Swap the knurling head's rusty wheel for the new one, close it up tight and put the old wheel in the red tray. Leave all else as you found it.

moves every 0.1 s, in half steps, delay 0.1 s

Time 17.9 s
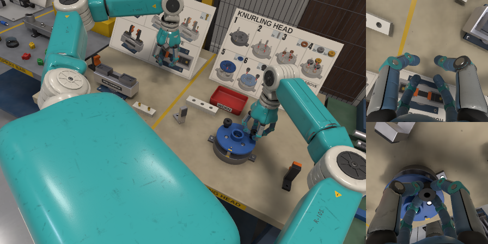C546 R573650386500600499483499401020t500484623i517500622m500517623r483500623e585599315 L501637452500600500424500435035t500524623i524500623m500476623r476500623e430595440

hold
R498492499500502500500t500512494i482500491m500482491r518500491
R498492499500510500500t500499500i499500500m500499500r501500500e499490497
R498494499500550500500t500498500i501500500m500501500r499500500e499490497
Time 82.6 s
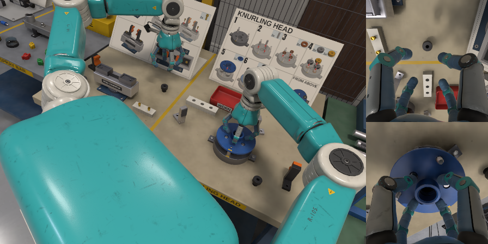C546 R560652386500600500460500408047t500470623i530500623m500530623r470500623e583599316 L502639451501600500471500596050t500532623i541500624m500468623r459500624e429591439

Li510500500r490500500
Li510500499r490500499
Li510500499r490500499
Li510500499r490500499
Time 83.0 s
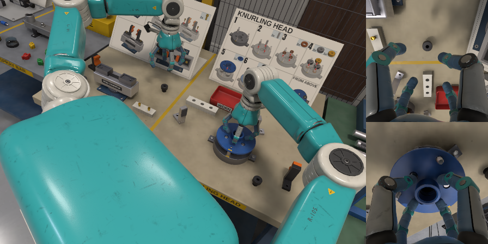C546 R560652386500600500460500408047t500470623i530500623m500530623r470500623e583599316 L502639451501600500471500596050t500532623i553500624m500468623r448500624e429591439

Li510500498r490500498
Li510500498r490500498
Li510500498r490500498
Rt500504500i495500500m500496500r505500500 Li514500496r486500496
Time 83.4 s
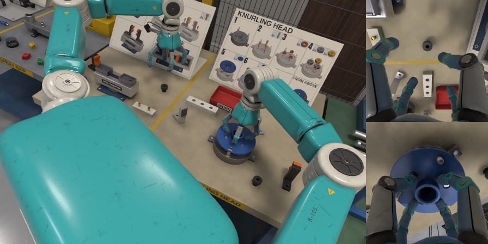C546 R560652386500600500460500408047t500470623i530500623m500530623r470500623e583599316 L502639451501600500471500596050t500532623i564500622m500468623r436500622e429591439

Rt500505500m500495500 Li514500495r486500495
Rt500505500i495500500m500495500r505500500 Li514500494r486500494
Rt500505500i494500500m500495500r505500500 Li513500494r487500494
Rt500505500i494500500m500499500r505500500 Li510500495r490500495
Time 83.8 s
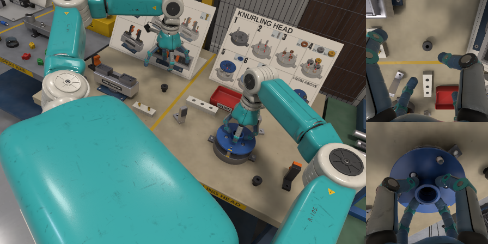C546 R560652386500600500460500408038t500475623i526500624m500526624r475500623e583599316 L502639451501600500471500596050t500532623i580500617m500468623r420500617e429591439

Rt500501499i498500499m500498499r502500499 Li507500496r493500496
Rt500510496i485500494m500484494r515500494 Li506500497r494500497
Rt500519490i473500485m500471485r527500485
Rt500524486i465500478m500465478r534500478 Li504500498r496500498
Rt500521489i469500482m500469482r530500482 Li504500498r496500498
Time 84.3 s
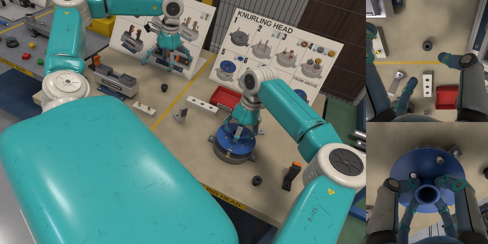C546 R560652386500600500460500408034t500477623i524500623m500524623r477500623e583599316 L502639451501600500471500596050t500532623i588500613m500468623r412500613e429591439

Rt500516492i475500487m500475487r524500487 Li504500498r496500498
Rr524500488 Li504500498r496500498
R498492499 L502498496500504500500i504500497r496500497
R498480499 L518498479502516501500i504500497r496500497
R498470499 L536498457502532501500i504500497r496500497
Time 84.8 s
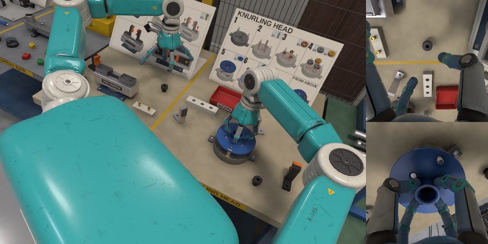C546 R560652386500600500460500408034t500477622i524500623m500524623r477500623e583599316 L502639451500600500473500596050t500532623i593500610m500468623r407500610e431591439

R499462497t500517491i474500486m500474486r526500486 L556500433500550500500e548500506
R502458495t500520490i471500484m500471484r529500484 L569502417500562500500i504500497r496500497e566500505
R513450480t500522488i468500481m500468481r531500481 L576500411500568500500r496500497
R528444460t500523487i467500479m500466479r533500479 L577500409500570500500r497500498
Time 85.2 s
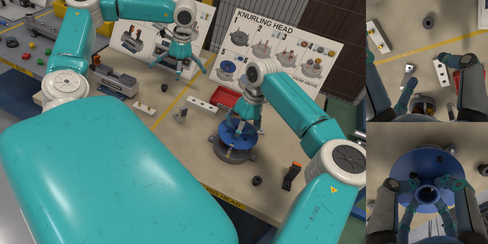C546 R561644385500600500460500408034t500477622i524500623m500524623r477500623e584594315 L516639436500600500513500599050t500532623i597500607m500468623r404500608e445592440

R546460435e552474437 L577500409500570500500
R561482415r532500480 L578500407500570500500
R569494408 L578500407500568500500
R569496408 L579500410501568498500
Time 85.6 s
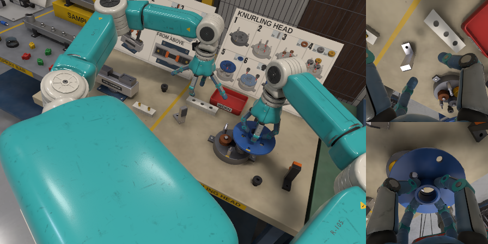C546 R574638368500600500460500408033t500477622i524500623m500524623r477500622e597591298 L535640413499600500567500574050t500532623i598500606m500468623r401500606e466594437

R566496409498500499500 L576502411501570498500
R564496408e539498406 L574502410500570500500
R564496410e531496404 L573500414500566500500
R560496417e523502412 L568500421501560498500
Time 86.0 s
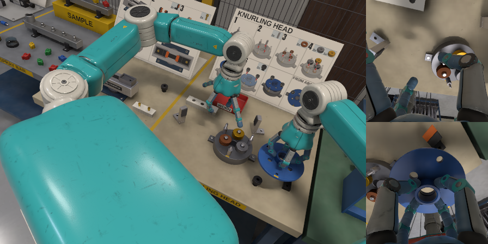C546 R589638348500600500460500408033t500477622i524500623m500524623r477500622e606592277 L552641394499600500595501531050t500532623i598500606m500468623r402500606e487595427

R549496434e514500428 L552500436499548497500
R534494454 L536498457499534497500
R515496476 L516498479500516500500
L503498493500504500500
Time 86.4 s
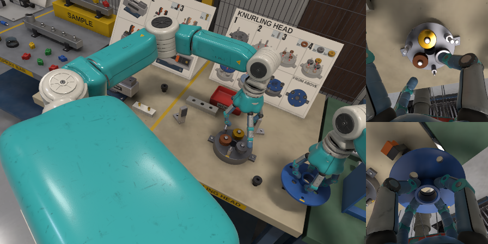C546 R597638338500600500460500408033t500478622i524500623m500524623r477500622e608592266 L561641384500600500600500505050t500532623i598500606m500468623r402500606e497595419

hold
hold
L477508498
L460524498
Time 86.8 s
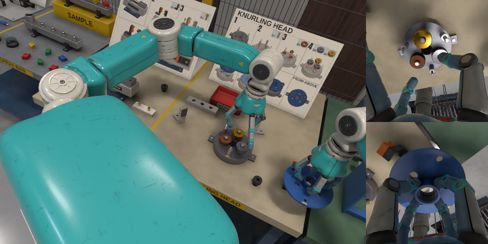C546 R598638338500600500460500408033t500477622i524500623m500524623r477500622e608592266 L559642384500600500600500504050t500532623i598500606m500468623r402500606e496596420

L459538499
R498494499 L468546499
L481548498
L492544499
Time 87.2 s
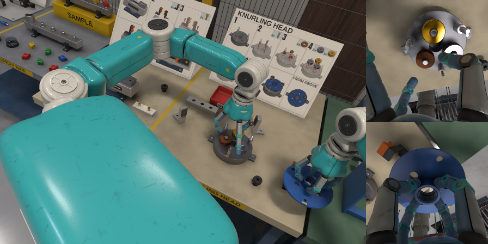C546 R598638338500600500460500408033t500477622i524500623m500524623r477500622e608592266 L553651384500600500600500505050t500532623i598500606m500468623r402500606e492601425

L498536499
L499528497
L498514499
hold
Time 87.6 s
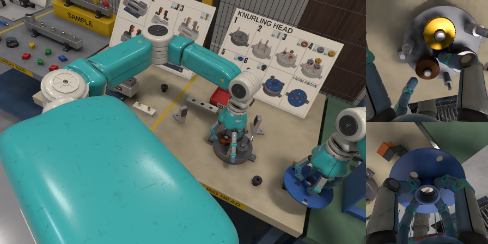C546 R598638338500600500460500408033t500477622i524500623m500524623r477500622e608592266 L553659384500600500600500505050t500532623i598500606m500468623r402500606e492605425

hold
hold
Lt500490500m500510500
hold
hold
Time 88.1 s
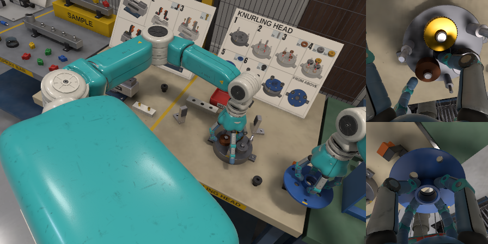C546 R598638338500600500460500408033t500477622i524500623m500524623r477500622e608592266 L552659384500600500600500505038t500526623i598500606m500474623r402500606e492605425

Lt500493500m500505500
Lt500491500m500508500
Lt500488499m500511499
Lt500487497m500513497
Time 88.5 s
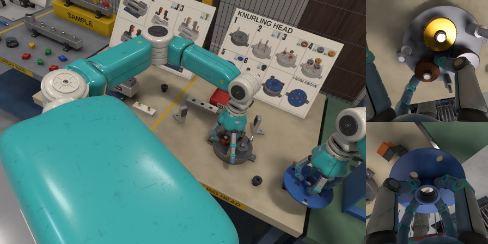C546 R598638338500600500460500408033t500477622i524500623m500524623r477500622e608592266 L553659384500600500600500505035t500523625i598500606m500475625r402500606e492605425

Lt500486494m500517494
Lt500485491
Lt500487490
hold
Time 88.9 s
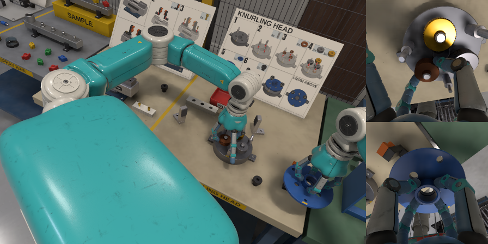C546 R598638338500600500460500408033t500477622i524500623m500524623r477500622e608592266 L553659384500600500600500505034t500522623i598500606m500475625r402500606e492605425

hold
L496482498
L496466498
L498452499
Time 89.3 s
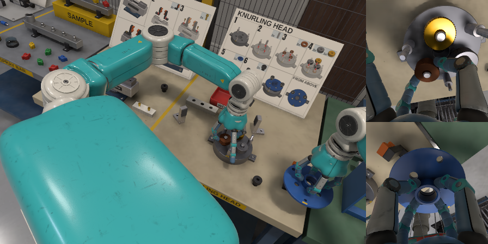C546 R598638338500600500460500408033t500477622i524500623m500524623r477500622e608592266 L553656384500600500600500505034t500523622i598500606m500475625r402500606e492603425

L499442502
L503428523501496498500
Rt500522488i467501479r533501479 L507422549500492500500
Ri467501479r533501479 L513446584500488500500
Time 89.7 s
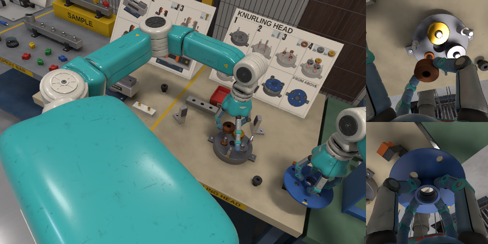C546 R598638338500600500460500408033t500477622i524500623m500524623r477500622e608592266 L553642389500600500600500508034t500522621i598500606m500474626r402500606e490596425

Ri467501479r533501479 L520478614500484500500
Ri467501479r533501479 L521496627501482498500
Ri467501479r533501479 L521498627501482498500
Ri467501479r533501479 L521496625501482498500
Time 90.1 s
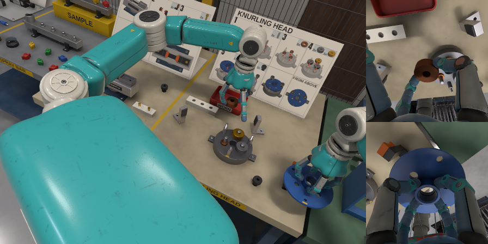C546 R598638338500600500460500408033t500477622i524500623m500524623r477500622e608592266 L558640416501600500598499520034t500522621i598500606m500474626r402500606e486596428

Ri467501479r533501479 L522498623503482499500
Ri467501479r533501479 L519516615503484499500
Ri467501479r533501479 L516534597501486498500
Ri467501479r533501479 L509546559
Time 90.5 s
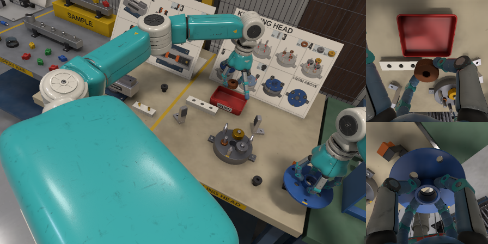C546 R598638338500600500460500408033t500477622i524500623m500524623r477500622e608592266 L563644441501600500595499533034t500522621i598500606m500474626r402500606e491598424

Ri467501479r533501479 L505546519503498499500
Ri467501479r533501479 L500528500
Ri467501479r533501479 L499506497
Ri467501479r533501479
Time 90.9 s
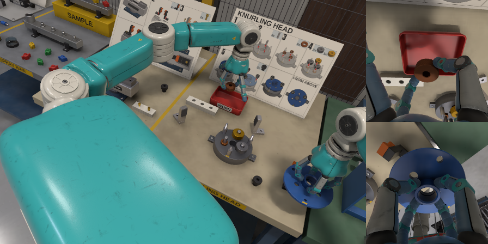C546 R598638338500600500460500408033t500477622i524500623m500524623r477500622e608592266 L563651444501600501594499533034t500522621i598500606m500474626r402500606e492602424

Ri467501479r533501479
Ri467501479r533501479
Ri467501479r533501479 L499496497
Ri467501479r533501479
Ri467501479r533501479 L500496496
Ri467501479r533501479
Ri467501479r533501479
Ri467501479r533501479
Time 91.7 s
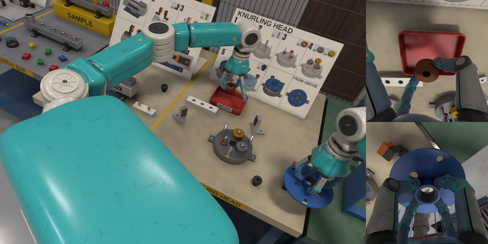C546 R598638338500600500460500408033t500477622i524500623m500524623r477500622e608592266 L564651443501600501594499533034t500522621i598500606m500474626r402500606e493602424

Ri467501479r533501479
Ri467502479r533502479 L500508496
Ri467502479r533502479 L504530491
Ri467502479r533502479 L506550492
Ri467502479r533502479 L502558495
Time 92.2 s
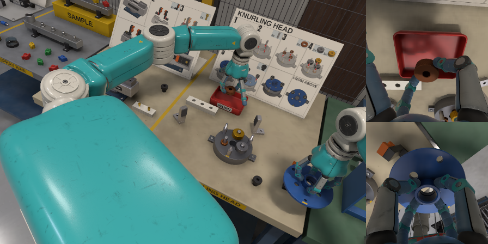C546 R598638338500600500460500408033t500477622i524500623m500524623r477500622e608592266 L565658442501600500594499533034t500522621i598500606m500474626r402500606e493605424

Ri467502479r533502479 L499550497
Ri467502479r533502479 L498534499501500498500
Ri467502479r533502479 L498520499
Ri467502479r533502479
